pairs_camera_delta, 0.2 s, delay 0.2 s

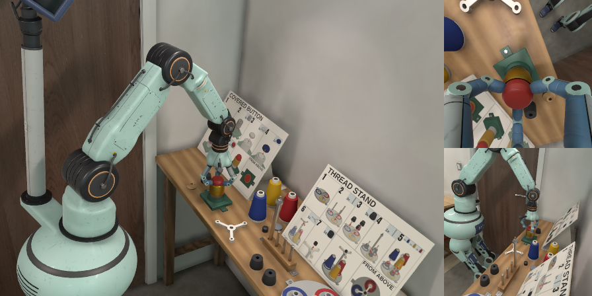R -18 129 1636, -6 85 52, -88 -30 37, 42, tips 0 -30 131, 25 14 130, -25 13 131. Base. Camera 1051, 8 -85 -52

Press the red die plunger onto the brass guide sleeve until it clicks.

position x=+0 y=-3 z=-2 rotation rx=-0.2 ry=-0.4 rz=+0.3 grip=-15 thumb thumb_x=+0 thumb_y=+14 thumb_z=-5 index index_x=-20 index_y=-12 index_z=-12 middle middle_x=+21 middle_y=-11 middle_z=-12
